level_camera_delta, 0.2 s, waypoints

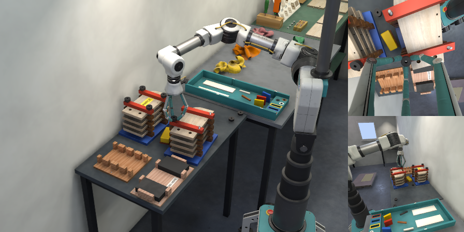R 0 1241 1772, 0 100 0, 28 0 -96, 26, tips 0 -19 198, 17 9 199, -17 10 198. Base. Camera 1437, 0 57 82, 100 0 0

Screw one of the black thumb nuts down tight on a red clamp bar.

R500499500500574500485t500513496i481490493m518489493 B500500500
